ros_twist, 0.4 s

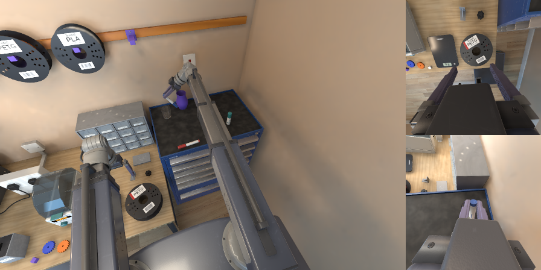R 902 -86 1144, 28 62 -73, 96 -24 16, 16. L 467 207 1081, 0 0 -100, 0 -100 0, 80. Camera 33 -26 1776, 60 -21 -77, -33 -94 0

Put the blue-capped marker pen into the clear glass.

right_twist: {linear: {x: 0.051, y: 0.072, z: 0.050}, angular: {x: 0.40, y: 0.16, z: -0.49}}
right_gripper: {position: 0.000}
left_twist: {linear: {x: 0.000, y: 0.000, z: 0.000}, angular: {x: 0.00, y: 0.00, z: 0.00}}
left_gripper: {position: 0.080}
